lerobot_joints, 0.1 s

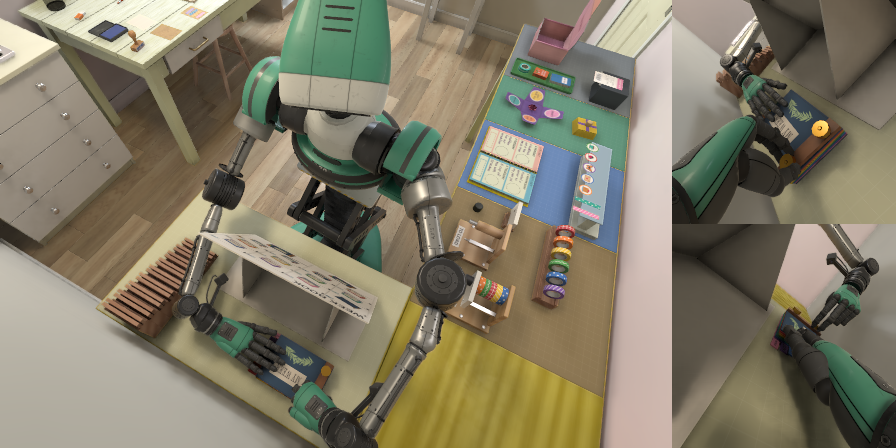R joints 63 3 -44 45 93 -71 -79, 569 84 773, -6 38 -92, -8 92 38, 30, tips 55 104 75, 27 144 96, 4 154 102, -18 145 97, -40 123 85. L joints 97 42 -100 47 137 -82 -101, 600 284 847, 4 -6 -100, 14 99 -5, 12, tips 23 -35 123, 24 -62 126, 5 -61 125, -10 -41 58, -21 -41 53. Torso joints 198. Base. Camera 620 309 1739, -44 -23 -87, -54 84 5
{"right_j1.pos": 62.7, "right_j2.pos": 3.2, "right_j3.pos": -44.0, "right_j4.pos": 45.4, "right_j5.pos": 93.3, "right_j6.pos": -71.1, "right_j7.pos": -79.2, "right_grip.pos": 32, "right_thumb_x.pos": 55.2, "right_thumb_y.pos": 103.7, "right_thumb_z.pos": 74.5, "right_index_x.pos": 26.6, "right_index_y.pos": 144.0, "right_index_z.pos": 96.3, "right_middle_x.pos": 4.2, "right_middle_y.pos": 153.9, "right_middle_z.pos": 101.5, "right_ring_x.pos": -17.7, "right_ring_y.pos": 144.8, "right_ring_z.pos": 96.9, "right_little_x.pos": -39.6, "right_little_y.pos": 122.7, "right_little_z.pos": 85.3, "left_j1.pos": 97.2, "left_j2.pos": 41.8, "left_j3.pos": -100.3, "left_j4.pos": 46.8, "left_j5.pos": 137.3, "left_j6.pos": -81.8, "left_j7.pos": -101.0, "left_grip.pos": 12, "left_thumb_x.pos": 23.1, "left_thumb_y.pos": -34.6, "left_thumb_z.pos": 123.2, "left_index_x.pos": 23.7, "left_index_y.pos": -61.9, "left_index_z.pos": 126.1, "left_middle_x.pos": 5.0, "left_middle_y.pos": -60.7, "left_middle_z.pos": 125.0, "left_ring_x.pos": -9.6, "left_ring_y.pos": -40.9, "left_ring_z.pos": 57.6, "left_little_x.pos": -21.5, "left_little_y.pos": -41.0, "left_little_z.pos": 52.5, "t1.pos": 197.8, "forward.pos": 0.0, "left.pos": 0.0, "turn_left.pos": 0.0}

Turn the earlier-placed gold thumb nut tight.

{"right_j1.pos": 64.2, "right_j2.pos": 1.9, "right_j3.pos": -46.4, "right_j4.pos": 42.6, "right_j5.pos": 90.6, "right_j6.pos": -71.3, "right_j7.pos": -77.4, "right_grip.pos": 16, "right_thumb_x.pos": 55.2, "right_thumb_y.pos": 103.7, "right_thumb_z.pos": 74.5, "right_index_x.pos": 26.7, "right_index_y.pos": 142.0, "right_index_z.pos": 98.3, "right_middle_x.pos": 4.5, "right_middle_y.pos": 129.7, "right_middle_z.pos": 121.2, "right_ring_x.pos": -17.7, "right_ring_y.pos": 133.8, "right_ring_z.pos": 106.8, "right_little_x.pos": -39.6, "right_little_y.pos": 122.5, "right_little_z.pos": 85.4, "left_j1.pos": 97.1, "left_j2.pos": 42.7, "left_j3.pos": -100.1, "left_j4.pos": 47.8, "left_j5.pos": 137.2, "left_j6.pos": -80.3, "left_j7.pos": -99.5, "left_grip.pos": 0, "left_thumb_x.pos": 18.1, "left_thumb_y.pos": -46.6, "left_thumb_z.pos": 119.2, "left_index_x.pos": 22.7, "left_index_y.pos": -52.9, "left_index_z.pos": 123.1, "left_middle_x.pos": 5.0, "left_middle_y.pos": -54.7, "left_middle_z.pos": 122.0, "left_ring_x.pos": -9.5, "left_ring_y.pos": -41.0, "left_ring_z.pos": 57.4, "left_little_x.pos": -21.4, "left_little_y.pos": -41.3, "left_little_z.pos": 51.4, "t1.pos": 197.0, "forward.pos": -0.1, "left.pos": -0.1, "turn_left.pos": 0.0}
